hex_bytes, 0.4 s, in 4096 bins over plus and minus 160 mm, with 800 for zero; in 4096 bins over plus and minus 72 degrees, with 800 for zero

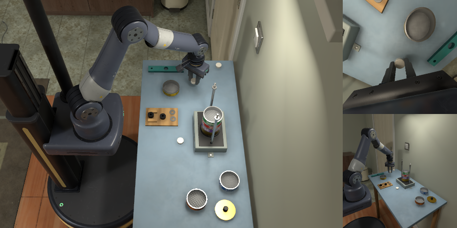R 110 1217 958, 0 100 1, -80 0 61, 26. Base. Camera 1284, 1 84 54, 100 -1 0

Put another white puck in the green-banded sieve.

B696D24FF809804801D5F800800800
